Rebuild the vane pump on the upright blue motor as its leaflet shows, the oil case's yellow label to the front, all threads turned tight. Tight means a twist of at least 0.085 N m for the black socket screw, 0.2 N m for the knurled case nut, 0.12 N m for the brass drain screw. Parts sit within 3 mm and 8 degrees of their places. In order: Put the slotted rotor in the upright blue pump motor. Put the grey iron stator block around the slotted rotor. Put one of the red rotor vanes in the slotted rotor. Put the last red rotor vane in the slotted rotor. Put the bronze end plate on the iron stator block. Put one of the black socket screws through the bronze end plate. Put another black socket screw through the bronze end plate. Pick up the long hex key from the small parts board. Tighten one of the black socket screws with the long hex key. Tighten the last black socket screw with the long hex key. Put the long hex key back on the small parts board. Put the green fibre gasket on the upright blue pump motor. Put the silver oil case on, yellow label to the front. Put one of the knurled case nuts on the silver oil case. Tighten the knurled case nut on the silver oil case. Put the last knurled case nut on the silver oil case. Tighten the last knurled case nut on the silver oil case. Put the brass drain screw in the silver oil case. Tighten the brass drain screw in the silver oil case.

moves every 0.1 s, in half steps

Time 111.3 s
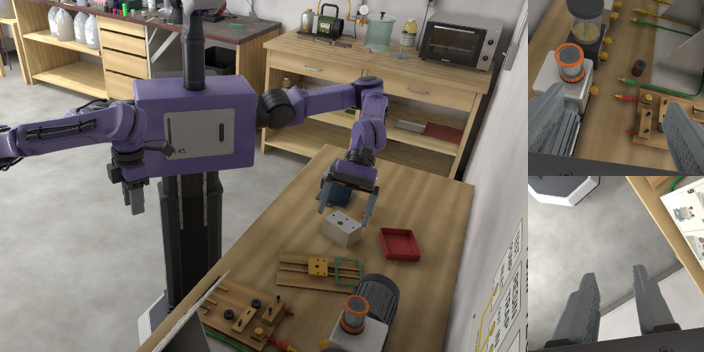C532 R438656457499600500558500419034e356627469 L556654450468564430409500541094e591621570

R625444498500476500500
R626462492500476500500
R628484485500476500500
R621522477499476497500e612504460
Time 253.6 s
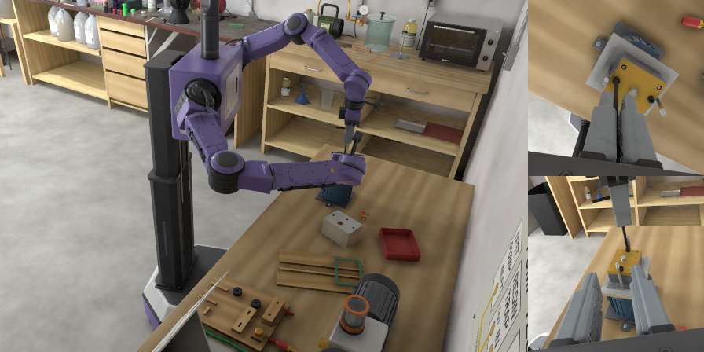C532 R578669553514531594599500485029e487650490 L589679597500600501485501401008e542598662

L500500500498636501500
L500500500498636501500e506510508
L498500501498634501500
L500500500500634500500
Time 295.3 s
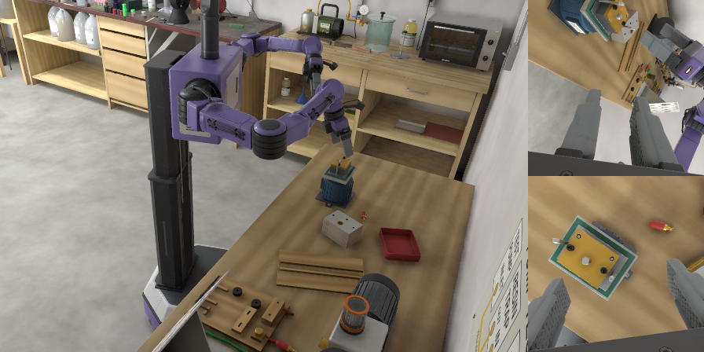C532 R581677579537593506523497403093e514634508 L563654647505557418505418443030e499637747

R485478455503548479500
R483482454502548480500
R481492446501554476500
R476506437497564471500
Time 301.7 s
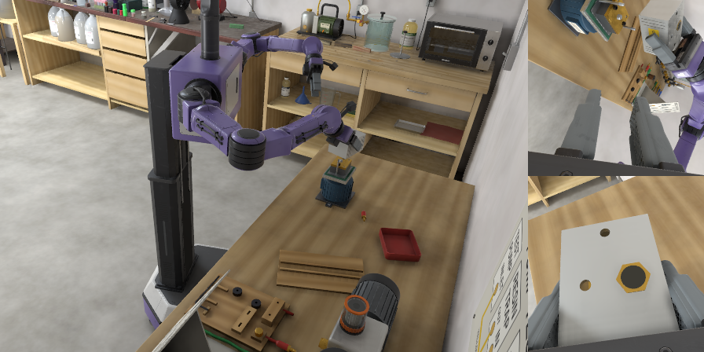C532 R587674587550565557576500435078e500636496 L564654647505557418505418443030e499637747

R497522549503456497500
R499524530502472499500
R499518514
hold
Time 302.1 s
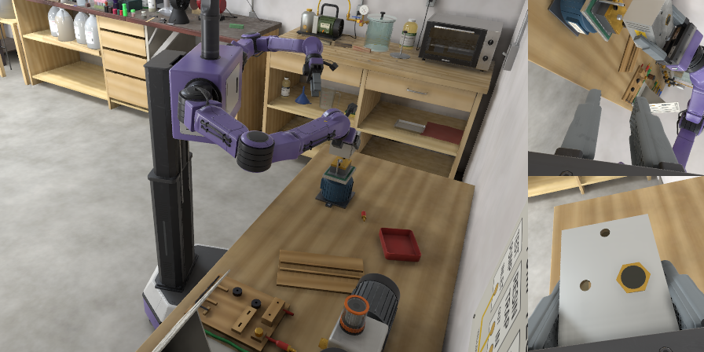C532 R587678594537564567588500452078e505639499 L564654647505557418505418443030e499637747

hold
hold
R500512500498500501500
R501526502
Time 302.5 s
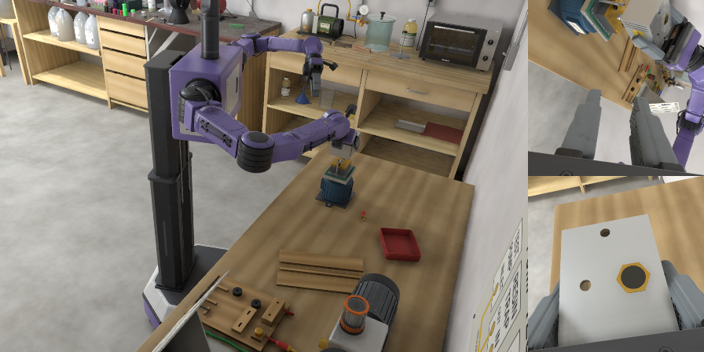C532 R587679594537564567588500452078e505640499 L564654647505557418505418443030e499637747

R501546502
R500554500
R497560500
R497558500
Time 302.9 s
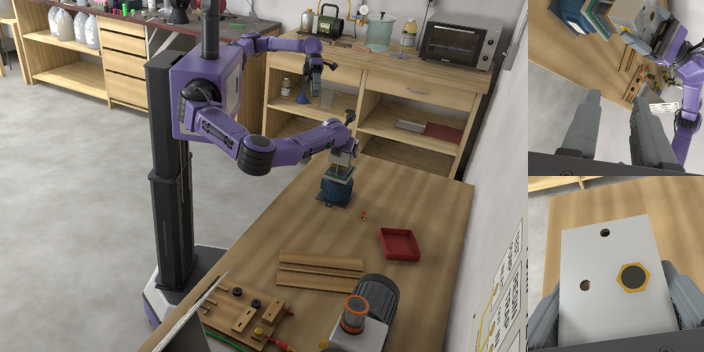C532 R587688594536565567588500452078e506643500 L564654647505557418505418443030e499637747

R497550500
R499536498
R499520498
hold
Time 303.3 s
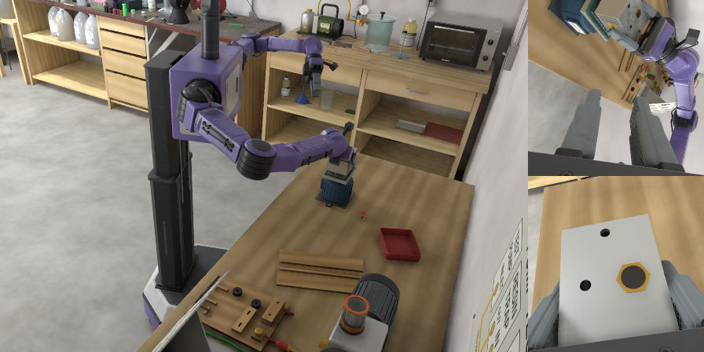C532 R587695594537564567588500452078e506646501 L564654647505557418505418443030e499637747

hold
hold
R498500501
R498502501501500502500
R500506503
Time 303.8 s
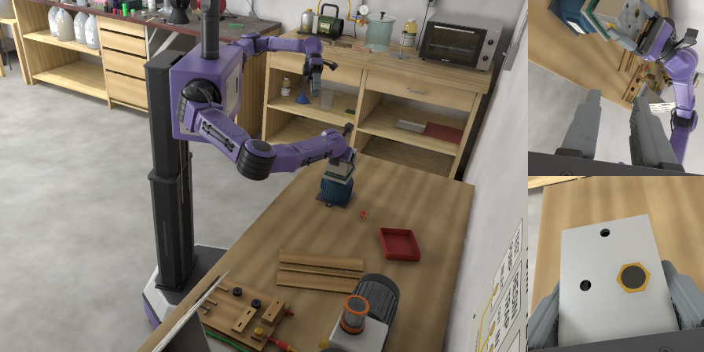C532 R587696594536565567588500452078e506646501 L564654647505557418505418443030e499637747

R500508500503500500500
R500508500
R500510500
R500508500
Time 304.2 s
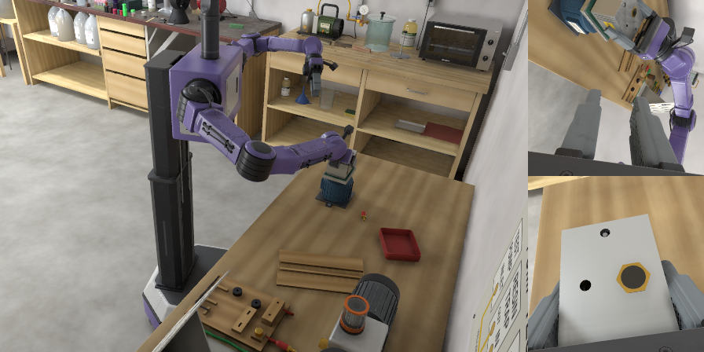C532 R587698594536564568588501452078e506648501 L564654647505557418505418443030e499637747

R500510500
R500510500
R497510500
R498512501
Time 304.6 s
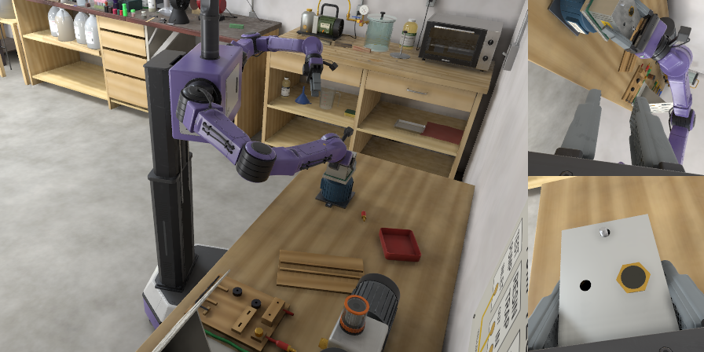C532 R587700594536564568588500452078e506648502 L563654647505557418505418443030e499637747

hold
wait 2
R502500499500500500500
R500500500
hold
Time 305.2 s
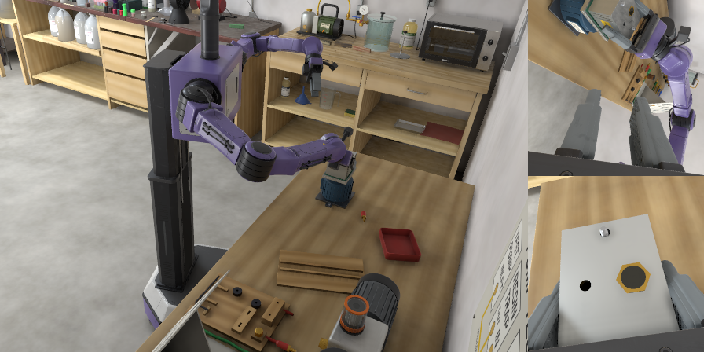C532 R587700594536564567588500452078e506648502 L563654647505557418505418443030e499637747

hold
hold
hold
R500498500
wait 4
R500500500500500500516
hold
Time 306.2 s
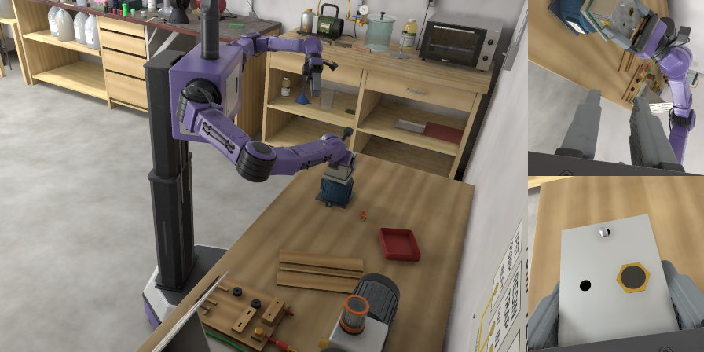C532 R587700594537564567588500452080e506648502 L564654647505557418505418443030e499637747

hold
hold
R495494494
R490480485
R483460470
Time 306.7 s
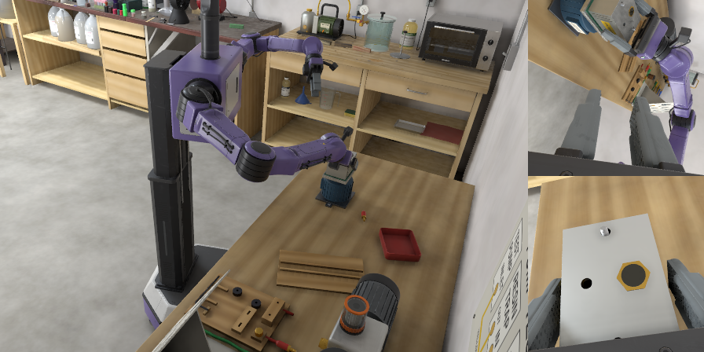C532 R586699593536564567588500452094e505648501 L564654647505557418505418443030e499637747

R477440457
R471432446
R468434440500502503500
R463452432497508505500
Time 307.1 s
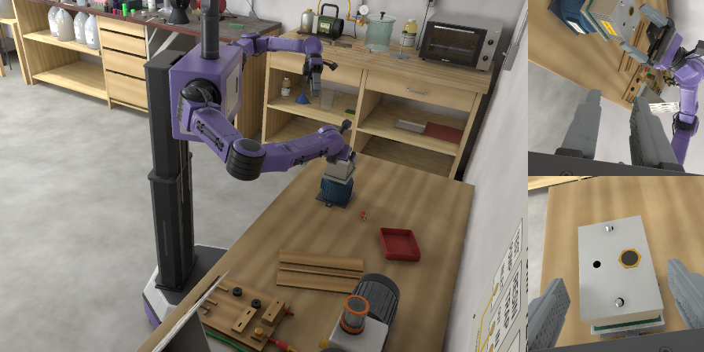C532 R583689586537564567588500452094e498643494 L564654647505557418505418443030e499637747

R455478418494516508500
R444504406489524512460
R436520392488530513460
R433524386484534516467
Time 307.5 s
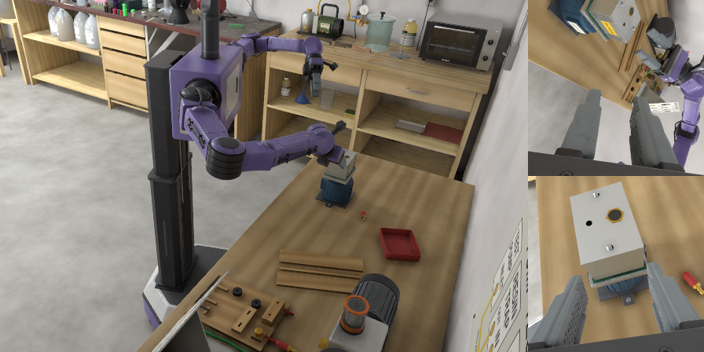C532 R573686569541570559581502441054e484638487 L564654647505557418505418443030e499637747

R431526380483534514500
R431528380484534516500
R431528380484534516500
R429528382486536517500
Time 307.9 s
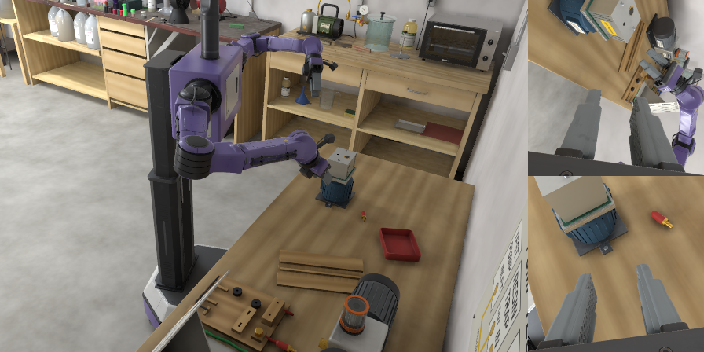C532 R561691549545578543567502426040e465636483 L563654647505557418505418443030e499637747

R429526382486536517500
R428528380487536519500
R427528381488534520500
R427528381490534522500
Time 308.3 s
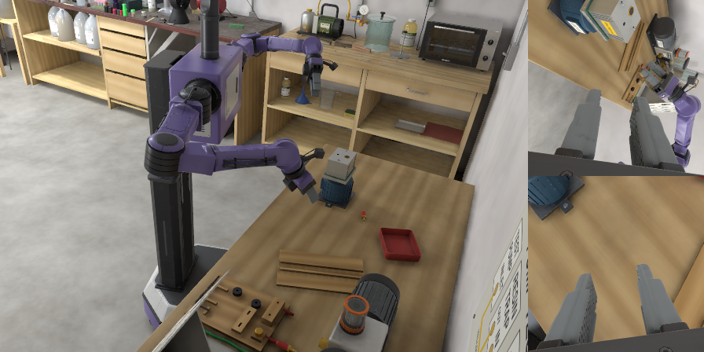C532 R549695529545585528550502413040e447635483 L563654647505557418505418443030e499637747

R427526381491534521500e420490517
R427526381491536521500e427488519
R425526380491536521500e434484521 Le501496502
R424526381492536522500
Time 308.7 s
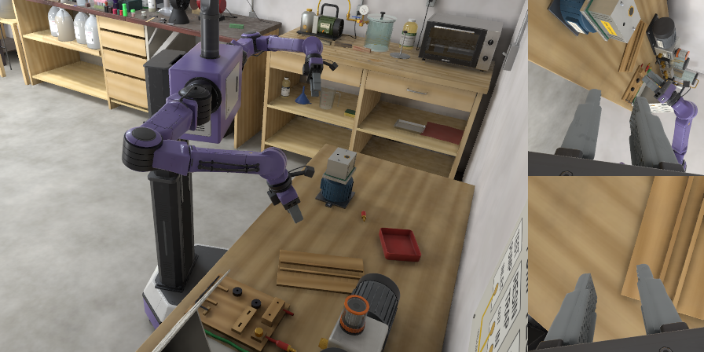C532 R538699511540590516533502406040e434634487 L564654647505557418505418443030e499636747

R425526383494536524500
R425526383495536522500
R423526384495534522500
R422524383497534521500
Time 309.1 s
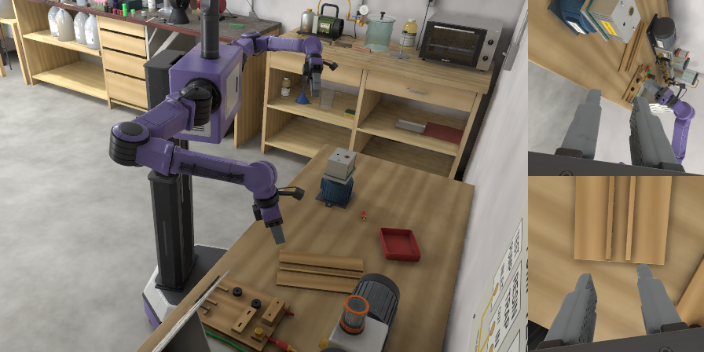C532 R525703491530595506512502401040e426632490 L564654647505557418505418443030e499636747

R422524385498534523500e486486509
R423524387501536523500
R423524387501536523500
R425522388502536522500
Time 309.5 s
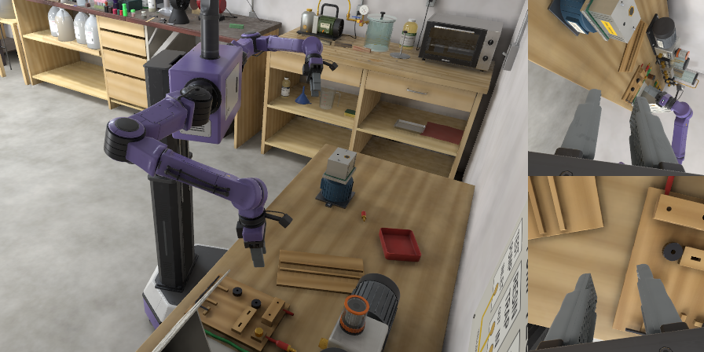C532 R510708469517599500488502401040e424630491 L563654647505557418505418443030e499636747

R423524387502534522500
R426524393502534522500
R433524402501530520500
R447534422500524516500
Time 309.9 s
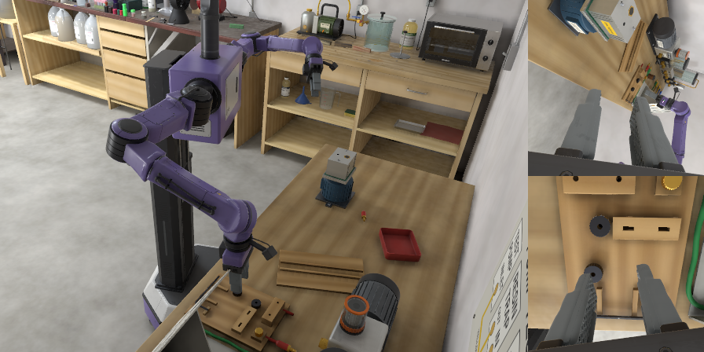C532 R497712450504600500468502405040e426631490 L563654647505557418505418443030e499636747

R465548446501516510500
R480556470500510506500
R491552486
R496538495
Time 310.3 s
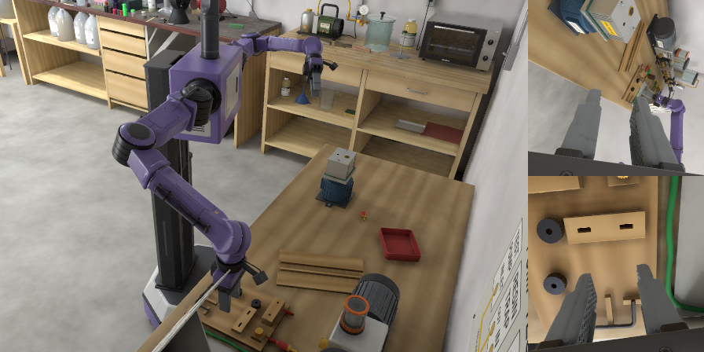C532 R492721443500600501461501408040e430632488 L563654647505557418505418443030e499636747

hold
R501508502
hold
hold
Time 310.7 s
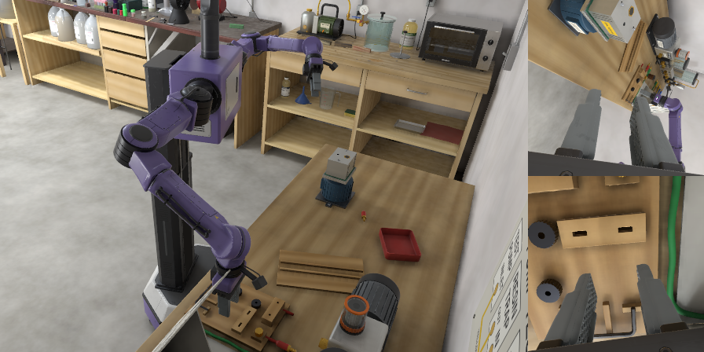C532 R492723443500600500461500408040e431633488 L563654647505557418505418443030e499636747

hold
R504500517
R508500538e491492505
R512498555e485488507
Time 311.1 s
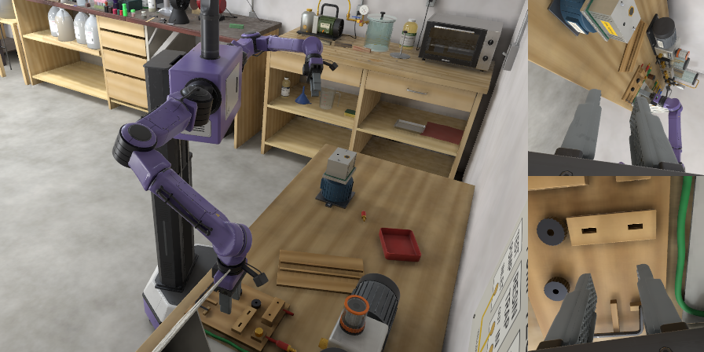C532 R493723446500600500461500408040e430633488 L563654647505557418505418443030e499636747

R515498561
R516500565
R515502568
R515502561
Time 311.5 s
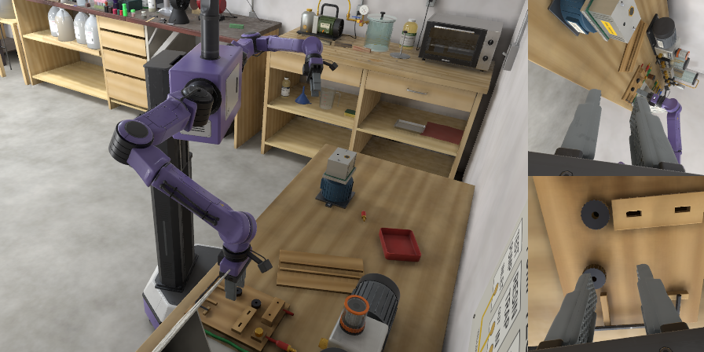C532 R496723458500600500461500408040e428631489 L563654647505557418505418443030e499636747

R511500548
R506500529
hold
R501500504
